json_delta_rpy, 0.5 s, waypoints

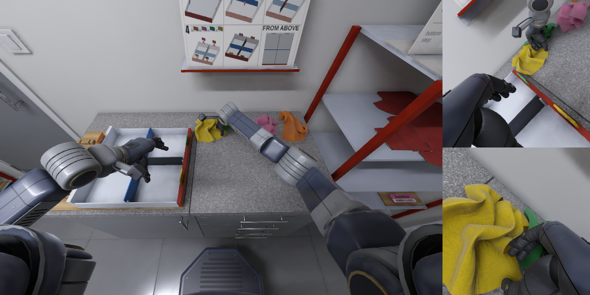R 692 -2 25, 0 0 -100, 100 7 0, 32, tips 15 23 125, 24 70 126, 6 70 125, -10 40 66, -22 39 60. L 396 213 183, 11 -9 -99, -95 28 -13, 96, tips 15 12 123, 21 -106 124, 4 -106 125, -13 -107 122, -28 -104 102. Base. Head 0 52. Camera 109 2 632, 61 0 -79, 0 -100 0

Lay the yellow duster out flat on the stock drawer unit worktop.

{"right": {"position": {"x": 0.6, "y": -1.0, "z": -6.8}, "rotation": {"roll": 0.0, "pitch": -0.1, "yaw": 0.0}, "grip": 0.34, "thumb": {"thumb_x": 0.1, "thumb_y": -0.9, "thumb_z": 0.1}, "index": {"index_x": 0.0, "index_y": 0.1, "index_z": 0.2}, "middle": {"middle_x": 0.0, "middle_y": 0.0, "middle_z": 0.2}, "ring": {"ring_x": 0.0, "ring_y": 0.0, "ring_z": 0.2}, "little": {"little_x": 0.1, "little_y": 0.0, "little_z": 0.2}}, "left": {"position": {"x": -0.1, "y": -0.2, "z": 0.0}, "rotation": {"roll": 0.3, "pitch": -0.3, "yaw": -0.4}}, "base": {"forward": -0.1, "left": -0.3, "turn_left": 0.0}}
